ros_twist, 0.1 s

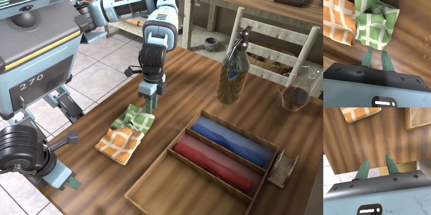R 509 -205 861, 0 26 -97, 100 2 0, 45. L 494 160 827, 3 -15 -99, -19 97 -15, 27. Base. Camera 897 -307 1446, -43 56 -71, 80 60 0

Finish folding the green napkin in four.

right_twist: {linear: {x: 0.000, y: 0.000, z: 0.000}, angular: {x: 0.00, y: 0.00, z: 0.00}}
right_gripper: {position: 0.045}
left_twist: {linear: {x: 0.024, y: -0.062, z: -0.047}, angular: {x: 0.35, y: 0.08, z: -0.05}}
left_gripper: {position: 0.041}
cmd_vel: {linear: {x: 0.000, y: 0.000}, angular: {z: 0.00}}
